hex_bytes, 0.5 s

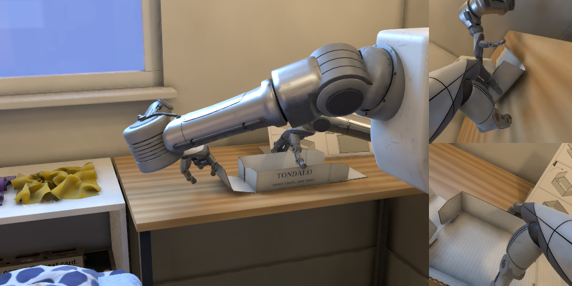R 217 492 1503, -21 96 -17, -31 10 95, 104, tips 6 -40 114, 25 135 119, 7 134 121, -11 137 115. L -40 496 1414, 23 89 38, -92 33 -22, 28, tips 14 -20 134, 17 -81 135, 6 -47 80, -11 -44 71. Base. Camera 1305, 0 27 96, 100 1 0

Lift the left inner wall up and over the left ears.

8078027D980080080000080080F8088047FD7FD7FA7F48038017E680F84F7C28D770E7FD7F7BB9800800800800800800800800800800800800800800800
